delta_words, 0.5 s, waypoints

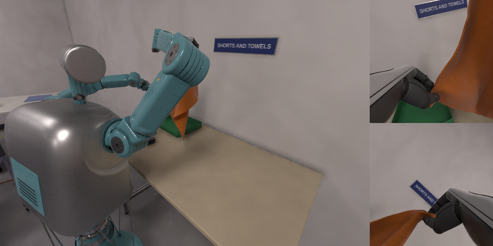R 42 50 867, 46 71 53, 46 -71 53, 2, tips 16 41 122, 16 60 125, 4 57 124. L -125 328 1038, 49 86 -16, -64 24 -73, 0, tips 18 -40 123, 22 -56 125, 4 -52 124. Base. Camera 1438, 1 42 91, 100 -2 0

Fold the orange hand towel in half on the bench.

R right 0 tipaway 0 close 2t502520490i504479491m500492497 L left 7 up 8 away 3 tipaway 5 cw 13 tipleft 2t501474487i498519492m501507497 B500500500
